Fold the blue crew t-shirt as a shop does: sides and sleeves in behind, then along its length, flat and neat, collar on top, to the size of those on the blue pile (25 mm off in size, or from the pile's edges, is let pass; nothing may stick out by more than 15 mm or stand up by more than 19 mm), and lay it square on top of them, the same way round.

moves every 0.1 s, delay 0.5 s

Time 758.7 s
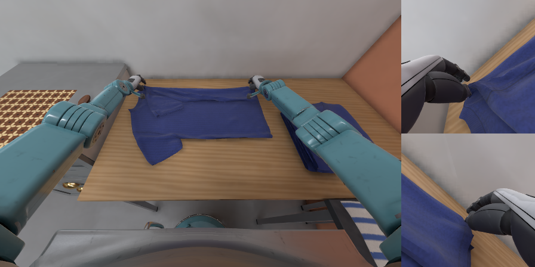C555 R570619408500591542501458591004t520575605i521598625m504590625e575568297 L418620409500591542500542409025t514436612i521401625m504391625e425563300 E500555

hold
hold
R501494500 L499494501e486512493
R502488499 L499488500e477517488
R502483498 L498484498e478514488
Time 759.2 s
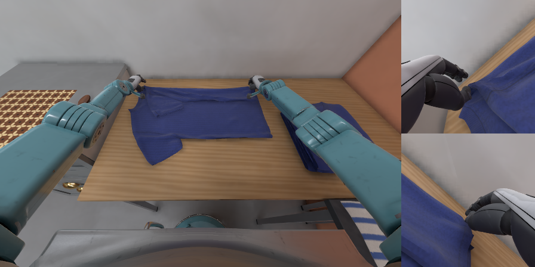C555 R570619408500591542501458591001t520575605i521591625m504590625e575568297 L418620409500591542500542409031t517438614i521393624m504390625e425563300 E500555

R502481497501499500500 L498481497e482508490
R503482495 L498481495
R503483494 L498482494
R502489495 L498488495
hold
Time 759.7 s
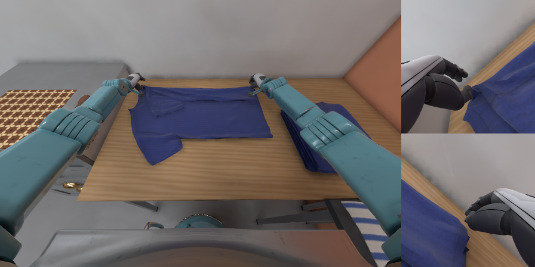C555 R571615408501591542501458591001t520575605i521591625m504590625e580568295 L417615409500591542500542409032t518438614i521393624m504390625e418567297 E500555

hold
hold
hold
hold
L501500501
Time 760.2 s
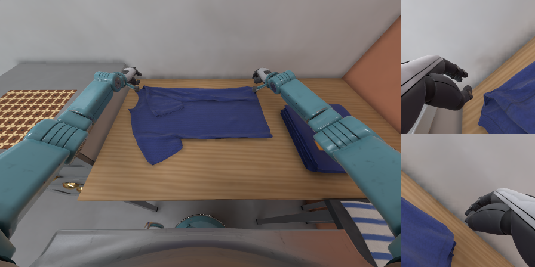C555 R572608406500590543500457590001t520575605i521591625m504590625e586568293 L416608407500591542500542409032t518438614i521393624m504390625e412570293 E500555

hold
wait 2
R501494493497500500500t498463517i500486500m500487500 L500494493498502501500t497539510i500506501m500509500
R503488485495500500500t496442520i500488500m500489500 L501488485496505501500t497547510i500512501m500514500
R504486478494500500500t496451515 L500486478494506502500i500512501m500513500
R503488475494500501500t500471505 L501488475494506502500i500509499m500512500
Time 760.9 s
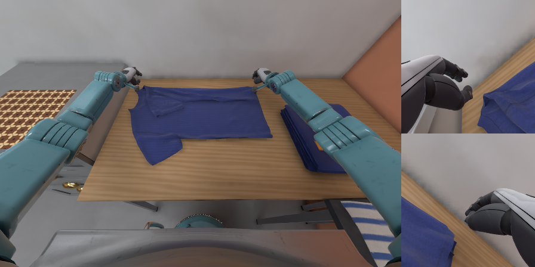C555 R572608406500590543500457590001t520575605i521591625m504590625e586568293 L416608407500591542500542409032t518438614i521393624m504390625e412570293 E500555

R504489475494500500500t497487500 L501489475494506502500i500509499m500513500
R504490475494500500500t496493499e522494488 L501490475493506501500i500511500m500512500
R503489475494500500500t498496499 L501489475493506501500t500498500i500502500m500500501
R503489476494500500500 L502490476494505502500t501486499i500507500m500502500
R503490478494500500500 L501490478495505502500t500501500i500505500m500505500
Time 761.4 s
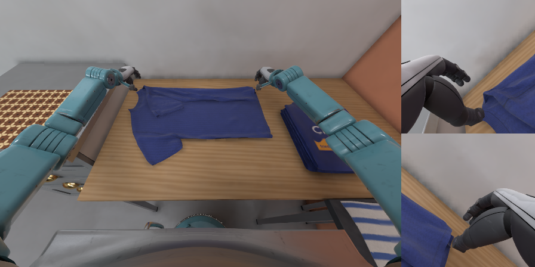C555 R573603398500593536501464593043t518521625i521579625m504580625e595568288 L417603399500593536492535407061t515483624i521408626m504406625e404571288 E500555

R503491480494500500500 L501491479495505501500m500505500
R502492481495499500500 L501491481495505501500t500505501m500501500
R502492483495500501500 L501492483495504501500t500503501m500502500
R503493484496500501500 L501493485496503501500t500502500
R502494487497500500500 L501494487496503501500
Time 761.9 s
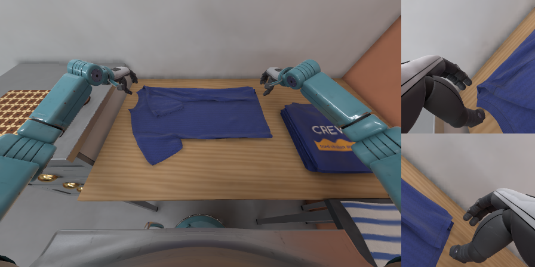C555 R575598384500597526501474597050t515514624i521579625m504579625e605566282 L417598385500597525481525405045t515478624i521419625m504417625e394570282 E500555

R501497492 L500497492
R500499498499500500500 L500499497
hold
hold
R500499500 L500499500
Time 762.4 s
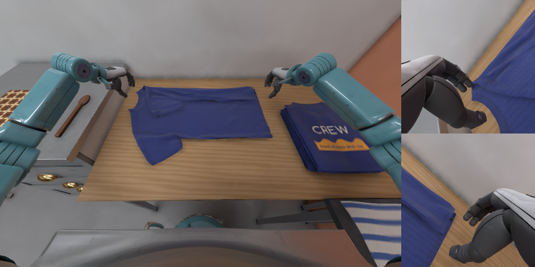C555 R576594375500598518500482598051t515514624i521579625m504579625e610564278 L418594376500598518474517405050t515485624i521421625m504420625e389568279 E500555

R500493500e496501499 L500493500e502497500
R500484500e491499498 L500484500501500500500e506491499
R500477499e487495497 L500476500e509485499
R500475499e486491498 L500475499e510482499
R500478500e486491498 L500478500e510482500
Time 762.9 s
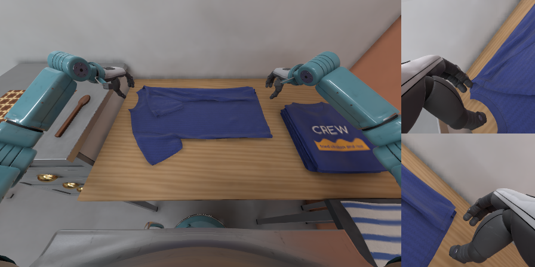C555 R576594374500598518501482598051t515514624i521579625m504579625e610563278 L418594375500599517474516405050t515486624i521421625m504420625e389568278 E500555

R500484501e486492498 L500485501e510484499
Re488498498 L500493501499500500500e509492500
R500500500 L500499500e506499500
hold
hold
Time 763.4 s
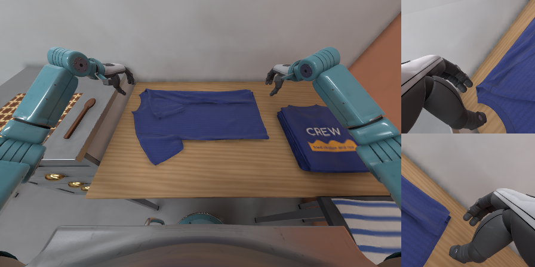C555 R576592378500598518500482598051t515514624i521579625m504579625e604570281 L418592379500598518473517405050t515486624i521421625m504420625e393570282 E500555

L500499500
Lt500499500i500501500m500501500
R500501498 L502501496t501496500i500502500
R499504494499500500500 L506504489499499500500t500499500i500501500
R499505490 L507506484499498499500
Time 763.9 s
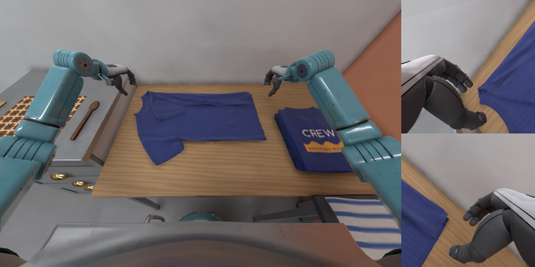C555 R576594379500598517500483598051t515514624i521579625m504579625e601573282 L418594380500599517473516405050t515486624i521421625m504420625e396572283 E500555

R499505488499500500500 L508506482499498499500t500501500
R499507487498500500500 L509506481499498500500
R499508487 L510507479498497500500
R500508486498500500500 L511508477498497500500
R499508485498500500500 L512508476498498500500
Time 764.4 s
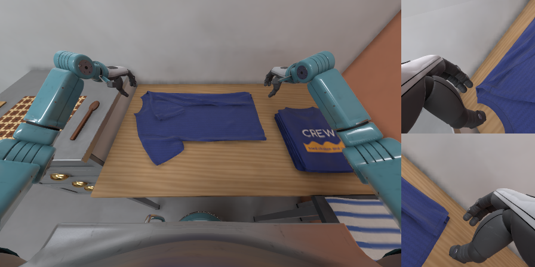C555 R576595377500599517500483599051t515514624i521579625m504579625e602574281 L420595377500599516475516404047t515484624i521422625m504421625e394574280 E500555

R498509484498500500500 L513509474498498499500
R499509483497500500500 L513510473498497499500
R499510482 L514510472497497499500
R499510481498500500500 L514510471497497500500
R499511481497500500500 L515511470497497500500
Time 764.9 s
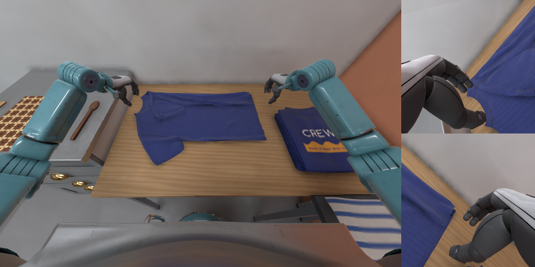C555 R576599370500599514501486599051t515514624i521579625m504579625e605576276 L425599365499599514479513403048t515485624i521422625m504421625e391579273 E500555

R498511481497500500500 L515511469498496500500
R498511481497500500500 L515511468498496500500
R499511480497500500500 L515511468497497499500
R499511480497500500500 L516511469497497499500
R499511480497500500500 L516511469497497500500
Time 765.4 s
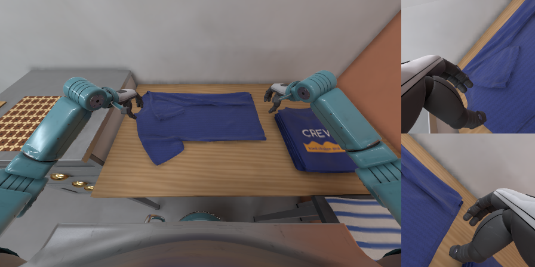C555 R575605360500600510501490600051t515514624i521579625m504579625e609579269 L432604350499600510485510402048t515485624i521422625m504421625e389584265 E500555

R498511481 L515511469497497500500
R499511481498500500500 L514511470497497500500
R499511482497500500500 L514511471498497500500
R499511484497500500500 L514510472498497499500
R499512488 L513510474498497499500
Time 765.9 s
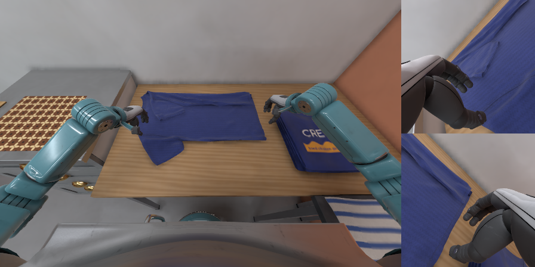C555 R574611349500600505501495600051t515514624i521579625m504579625e612580262 L440610333500600506491506401048t515485624i521422625m504421625e390589257 E500555

R499513491499500500500 L512512476497497500500
R499514494 L510515480e503506490
R499515496 L508516484499499500500
R499515497 L505518488
R499514498 L505519491
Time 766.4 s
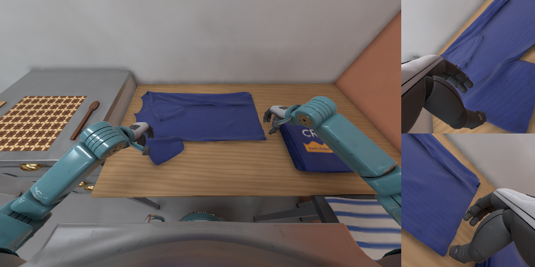C555 R574617340500600501501499600051t515514624i521579625m504579625e614581256 L448616317500600502497502400048t515485624i521422625m504421625e392594250 E500555

R499513499 L504519493
R499512499 L503518494
R500508499 L502512496
hold
R500501500
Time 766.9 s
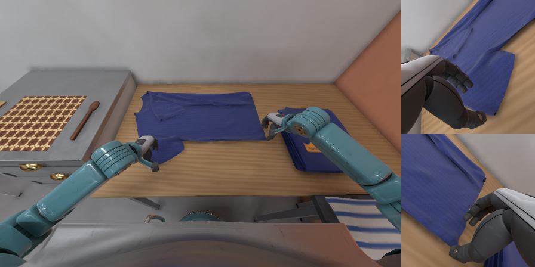C555 R573624338500600500501500600051t515514624i521579625m504579625e614583253 L452625309500600500499500400048t515485624i521422625m504421625e394596243 E500555

hold
R500500500
hold
R500500501 L500501500
R500503501 L500503501
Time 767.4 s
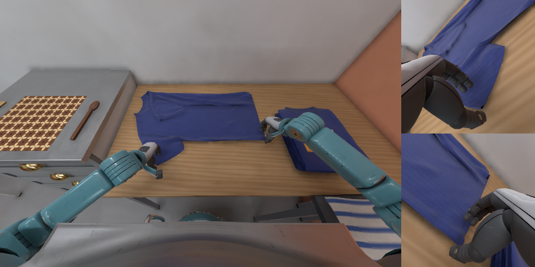C555 R573628338500600500501500600051t515514624i521579625m504579625e613584252 L453630307500600500499500400048t515485624i521422625m504421625e394597240 E500555

R499507501 L500505501
R498510501 L501506502
R498511501 L501507502
R498510501 L501506502
R499507501 L500505502
R499504501
hold
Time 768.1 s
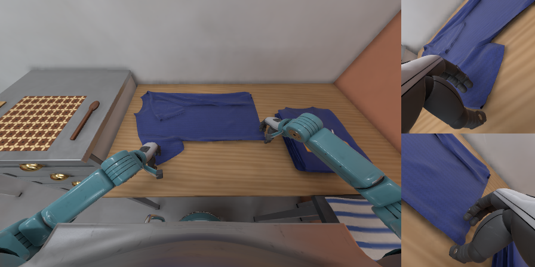C555 R573630338500600500501500600051t515514624i521579625m504579625e612585252 L453631308500600500499500400048t515485624i521422625m504421625e394597240 E500555

hold
hold
R500500500 L500501500
R500502500 L500502500
R500503500 L500503500
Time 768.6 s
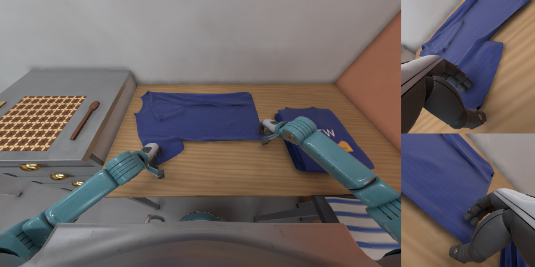C555 R572633339500600500501500600051t515514624i521579625m504579625e611587252 L453633309500600500499500400048t515485624i521422625m504421625e395598240 E500555

R500503500 L500503500
R500503500 L500503500
R500503500 L500503499
R500503500 L500504499
R500500500 L500500500500500500500
hold
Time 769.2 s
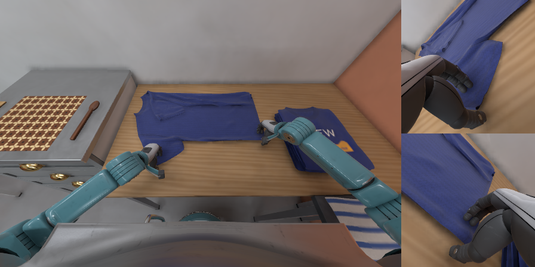C555 R572634339500600500501500600051t515514624i521579625m504579625e611587252 L453634309500600500499500400048t515485624i521422625m504422625e395598240 E500555

L500500500499500500500i501499500
Rm500500501
hold
Ri499500500
hold
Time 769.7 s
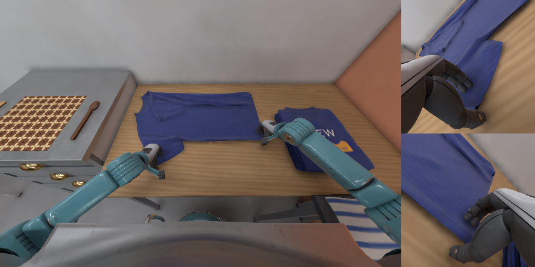C555 R572635339500600501501499600050t515514624i521579625m504579625e611587252 L453634309500600501499501400048t515485624i521422625m504422625e395598239 E500555

R500501500 L500501500m499500500
R500502500499500501500 L500502500
R500503500i501500500m499501500 L500503500
Li499500500
hold
Rm500501500 L500503500
R500503499
Lm501500500
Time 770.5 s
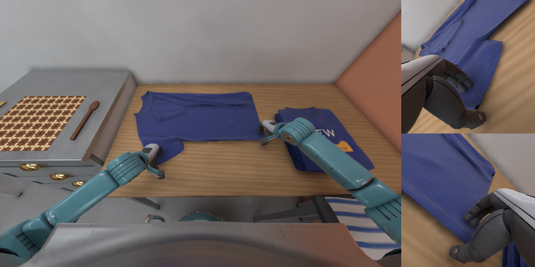C555 R572635339500600500501500600050t515514624i520579625m504579626e611587252 L453635309500600501499501400048t515485624i522421625m504422625e395598239 E500555

R500504500 Lm501500501
Li500500501
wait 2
Rm500502501 L500504499m500499500
Ri500501500
Rt500501500i499500500 Li501502499m500500501
Rt500505500i500495500m500496501 Lt500495500i500506499m500505500
L500503500
Rt500505500i500495500m500495500 Li500505500m500505500
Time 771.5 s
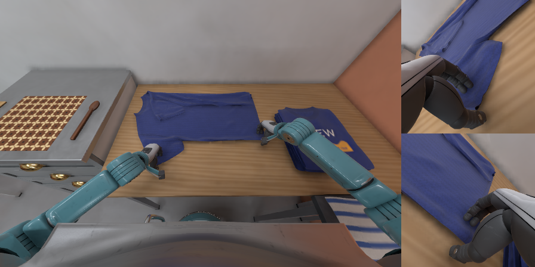C555 R572635339499600501501499600050t515514624i521579625m504579625e611587252 L453635309500600501500501400047t515485624i521422626m504422625e395598239 E500555

Rt500504500i500495500m500495500 Lt500496500i500504500m500505500
Rt500504500i500495500m500495500 Li500504500m500505500
Ri500495500m500496500 Lt500496500i500504500m500505500
Rt499503500i500495500m500496500 Lt500496500i500504500m500504500
Rt499504500i500495500m500496500 Lt500496500i500504500m500504500
Ri500495500m500496500 Lt500496500i500505500m500504500
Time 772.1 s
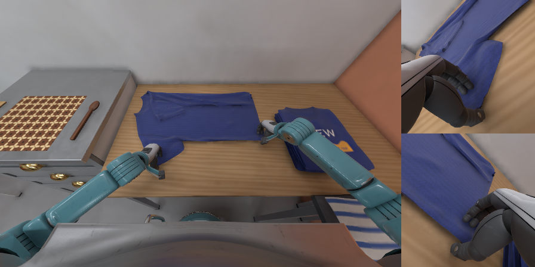C555 R572635339500600501501499600041t516519624i521575625m504575625e611587252 L453635309500600501500501400038t515480624i521427625m504427625e395598239 E500555

Rt500504500i500494500m500496501 Lt500496500m500504500
Rt500504500i500494500m500496501 Lt500496500i500505500m500504500
Rt500504500i500494500m500495500 Lt500496500i500505500m500504500
Rt500504500i500493500m500495500 Lt500496500i500505500m500505500
R501504498t500504500i500493499m500495500 Lt500496500i500505500m500505500
